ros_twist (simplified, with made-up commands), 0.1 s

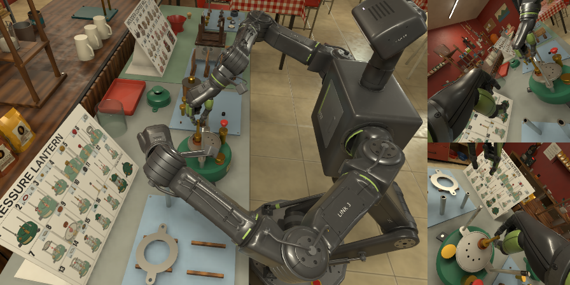R 493 2 195, 5 2 -100, 90 43 6, 0, tips 13 37 124, 17 56 125, 6 45 69, -10 41 62, -22 41 56. L 563 191 244, 14 -36 -92, -36 85 -39, 24, tips 15 -20 124, 15 -74 125, 7 -44 74, -10 -40 66, -21 -39 60. Base. Camera 408 705 808, 3 -71 -71, -99 -9 5

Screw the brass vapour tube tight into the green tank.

right_twist: {linear: {x: 0.000, y: 0.000, z: 0.000}, angular: {x: 0.00, y: 0.00, z: 0.00}}
right_gripper: {position: 0.000}
right_thumb: {thumb_x: 0.004, thumb_y: -0.062, thumb_z: 0.014}
right_index: {index_x: -0.007, index_y: 0.066, index_z: 0.015}
right_middle: {middle_x: 0.000, middle_y: 0.000, middle_z: 0.000}
right_ring: {ring_x: 0.000, ring_y: 0.000, ring_z: 0.000}
right_little: {little_x: 0.000, little_y: 0.000, little_z: 0.000}
left_twist: {linear: {x: 0.000, y: 0.000, z: 0.000}, angular: {x: 0.00, y: 0.00, z: 0.00}}
left_gripper: {position: 0.023}
left_thumb: {thumb_x: 0.000, thumb_y: 0.000, thumb_z: 0.000}
left_index: {index_x: 0.000, index_y: 0.000, index_z: 0.000}
left_middle: {middle_x: 0.000, middle_y: 0.000, middle_z: 0.000}
left_ring: {ring_x: 0.000, ring_y: 0.000, ring_z: 0.000}
left_little: {little_x: 0.000, little_y: 0.000, little_z: 0.000}
cmd_vel: {linear: {x: 0.000, y: 0.000}, angular: {z: 0.00}}
